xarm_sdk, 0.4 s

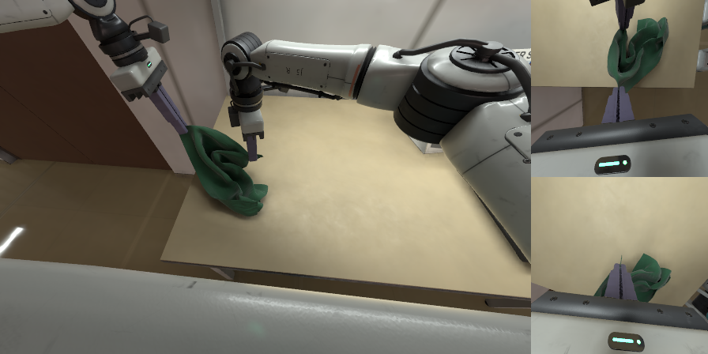R 494 81 877, 0 0 -100, -95 -30 1, 3. L 502 269 958, 0 -21 -98, -99 -16 3, 2. Base. Head 6 54. Camera 142 7 1268, 58 6 -81, 10 -100 0
right.set_servo_cartesian([494.2, 81.1, 876.8, 179.7, -0.1, -72.3])
right.set_gripper_position(17)
left.set_servo_cartesian([502.4, 269.1, 957.9, 178.2, -11.7, -80.3])
left.set_gripper_position(16)
base.move(0.0, 0.0, 0.0)
head.move(5.7, 54.4)

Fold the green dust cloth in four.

right.set_servo_cartesian([499.3, 51.4, 922.3, 179.6, -0.5, -69.5])
right.set_gripper_position(9)
left.set_servo_cartesian([503.1, 249.1, 993.9, 178.8, -9.8, -82.3])
left.set_gripper_position(1)
